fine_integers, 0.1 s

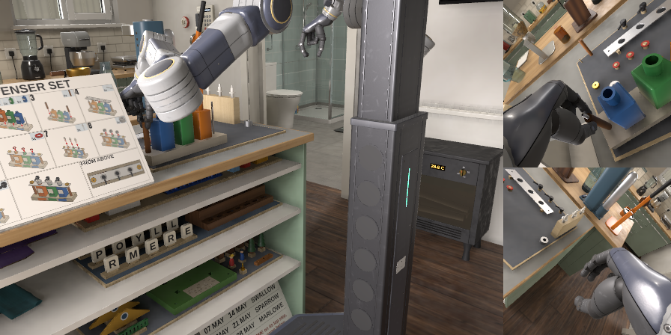R 388 -375 1146, 0 0 -100, 97 26 0, 34, tips 15 22 124, 24 72 126, 6 71 125, -10 40 66, -21 39 59. L 437 315 1003, 3 -1 -100, -100 -1 -3, 3, tips 15 -35 124, 16 -60 125, 7 -45 63, -10 -43 56, -22 -42 51. Base. Camera -580 916 1247, 67 -67 -32, -71 -70 -3
38752,-37469,114614,-19104,-24922,-21,3427,1493,2222,12417,2368,7158,12561,622,7139,12521,-993,4007,6575,-2109,3935,5910,43671,31464,100301,-22224,22039,-467,273,1545,-3463,12403,1562,-5986,12530,661,-4487,6278,-1045,-4328,5566,-2202,-4182,5071,0,0,0

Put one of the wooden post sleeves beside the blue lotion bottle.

38752,-37454,114629,-19103,-24919,-30,3444,1506,2228,12418,2365,7164,12559,620,7145,12517,-999,3998,6573,-2149,3933,5849,43688,31496,100307,-22225,22043,-460,467,1548,-3259,12404,1512,-6247,12531,653,-4434,6341,-1068,-4360,5544,-2135,-4100,5136,-21,-9,0
